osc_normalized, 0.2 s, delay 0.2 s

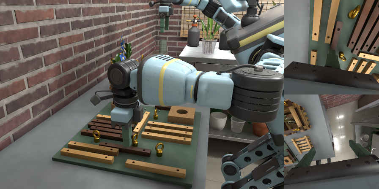R 534 -284 287, 0 0 -100, 0 -100 0, 110. L 469 505 49, 0 0 -100, 2 -100 0, 0. Base. Camera 253 1066 433, 27 -89 -36, -96 -29 0

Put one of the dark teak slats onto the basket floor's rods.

[0.000, 0.000, 0.000, 0.000, 0.000, 0.000, -1.00, 0.001, 0.000, -0.042, 0.000, 0.000, 0.000, 1.00, 0.000, 0.000, 0.000]
